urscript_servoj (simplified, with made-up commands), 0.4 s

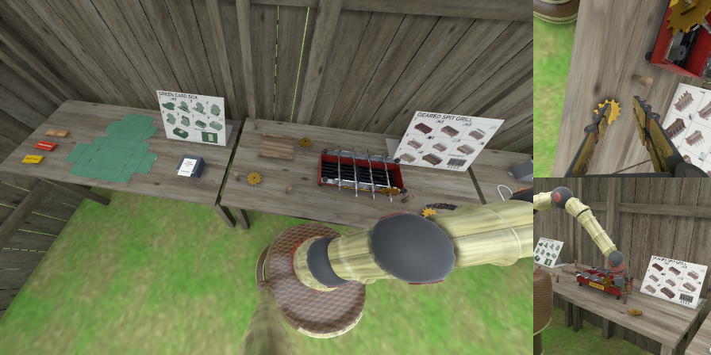R joints 92 19 48 72 43 41 -32, 134 -646 109, 44 -16 -89, 90 0 44, 44. Torso joints 265. Base. Camera 34 172 919, 46 -8 -88, -18 -98 0
servoj([1.6003, 0.3279, 0.8355, 1.2530, 0.7462, 0.7073, -0.5670])
rq_move(170)
set_torso([0.265])
set_base([0.000, 0.000, 0.0000])

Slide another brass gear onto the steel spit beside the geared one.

servoj([1.4816, 0.5616, 0.6108, 1.0976, 0.2225, 0.8056, -0.0597])
set_base([0.000, 0.000, -0.0002])
